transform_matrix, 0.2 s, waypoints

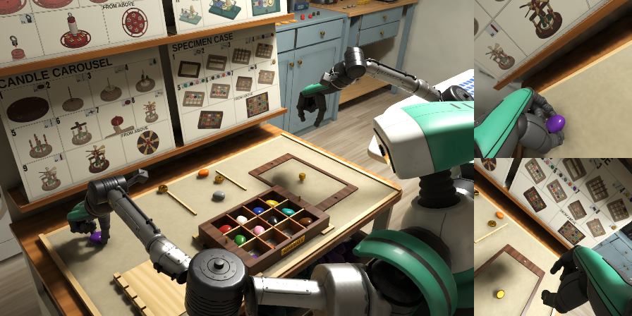R 579 -202 184, 2 1 -100, 100 0 2, 19, tips 15 23 124, 15 71 125, 6 43 74, -9 40 66, -21 39 59. L 743 425 25, 2 -1 -100, -100 -9 -2, 15, tips 15 -25 125, 15 -67 126, 6 -43 74, -10 -40 66, -21 -39 60. Base. Camera -51 763 709, 60 -62 -50, -72 -70 1
right matrix: -0.002 1.000 0.016 0.579 1.000 0.002 0.009 -0.202 0.009 0.016 -1.000 0.184; gripper: 0.019; thumb: 0.015 0.023 0.124; index: 0.015 0.071 0.125; middle: 0.006 0.043 0.074; ring: -0.009 0.040 0.066; little: -0.021 0.039 0.059
left matrix: 0.094 -0.995 0.017 0.743 -0.995 -0.095 -0.010 0.425 0.012 -0.016 -1.000 0.025; gripper: 0.015; thumb: 0.015 -0.025 0.125; index: 0.015 -0.067 0.126; middle: 0.006 -0.043 0.074; ring: -0.010 -0.040 0.066; little: -0.021 -0.039 0.060
base: 0.000 0.000 0.000

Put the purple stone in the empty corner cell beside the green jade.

right ring: -0.009 0.040 0.065
left matrix: 0.095 -0.995 0.016 0.744 -0.995 -0.095 -0.010 0.425 0.011 -0.015 -1.000 0.029; gripper: 0.000; thumb: 0.015 -0.033 0.123; index: 0.016 -0.058 0.123; middle: 0.006 -0.043 0.071; ring: -0.010 -0.040 0.063; little: -0.021 -0.039 0.057
